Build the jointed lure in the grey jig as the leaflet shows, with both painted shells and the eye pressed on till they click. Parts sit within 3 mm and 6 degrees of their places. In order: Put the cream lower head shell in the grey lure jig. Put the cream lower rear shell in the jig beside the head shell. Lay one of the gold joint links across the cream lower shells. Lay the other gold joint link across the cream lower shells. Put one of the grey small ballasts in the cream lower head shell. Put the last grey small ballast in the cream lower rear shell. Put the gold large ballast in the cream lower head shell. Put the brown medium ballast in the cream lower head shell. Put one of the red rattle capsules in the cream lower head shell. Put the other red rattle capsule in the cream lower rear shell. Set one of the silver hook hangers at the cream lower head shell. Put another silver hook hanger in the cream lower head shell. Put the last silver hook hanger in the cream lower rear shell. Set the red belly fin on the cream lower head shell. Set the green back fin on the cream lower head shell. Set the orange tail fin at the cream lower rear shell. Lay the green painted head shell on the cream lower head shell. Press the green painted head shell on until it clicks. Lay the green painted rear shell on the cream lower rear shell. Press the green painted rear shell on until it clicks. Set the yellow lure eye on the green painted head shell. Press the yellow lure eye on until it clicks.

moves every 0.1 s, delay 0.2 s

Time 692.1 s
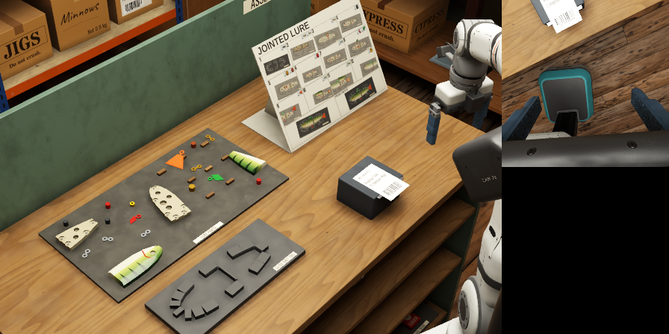C541 R608752564500600501589500545110e607662475

hold
R500503500
R500510500e500509500
R500517500e500518500
R500521500e500523499
R500517500e500520499
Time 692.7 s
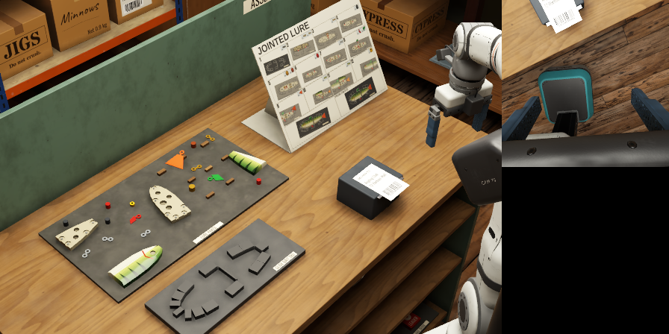C541 R608756564500600501589500545110e607665475

R500510500e500512499
hold
hold
hold
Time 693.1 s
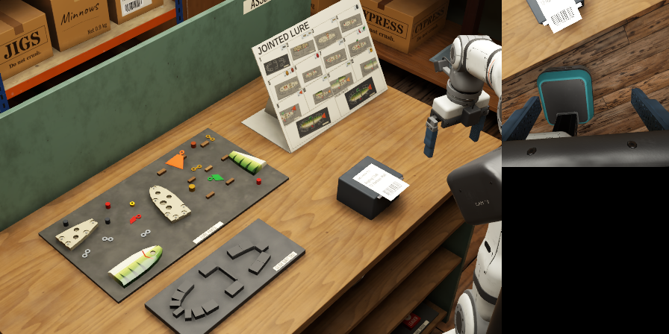C541 R608761564500600501589500545110e607671475

hold
B500500502
B500500509
B500500523
R499500499 B500500541
B500500559
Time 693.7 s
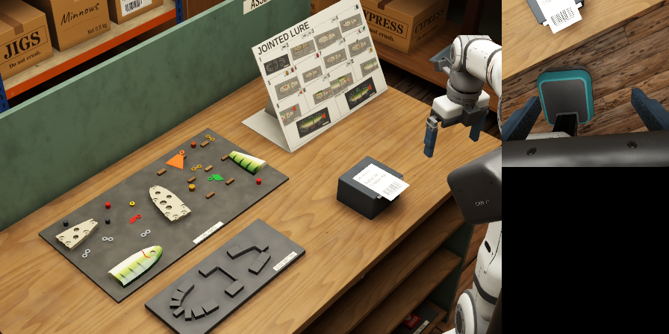C541 R607761564500600501589500545110e607671475

R499500500 B500501575
R499500500 B501501588
B501502600
B502502608
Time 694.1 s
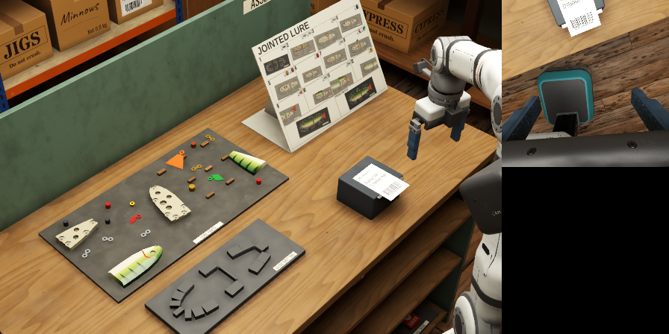C541 R593761562500600501583500555110e603671474

R499500500500499500500 B501502612
B500504610
B501506602
B500506592
